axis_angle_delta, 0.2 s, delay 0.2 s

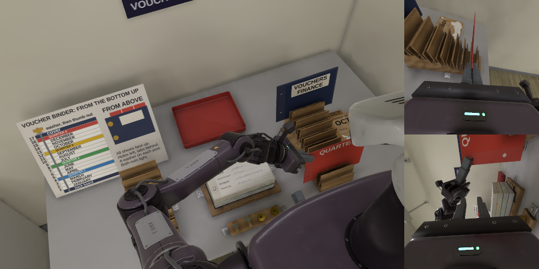R 313 -120 133, 97 1 24, 24 -1 -97, 25. L 405 -202 160, -10 -82 -57, -98 -1 18, 2. Base. Camera 6 198 1034, 56 -12 -82, -33 -94 -9

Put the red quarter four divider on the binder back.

right position: 0.0 0.0 0.0; rotation: -0.90 0.44 0.03 0.1
left position: 0.1 0.2 0.7; rotation: -0.03 -0.84 0.54 0.1; gripper: 0.0
base: 0.0 0.0 0.0
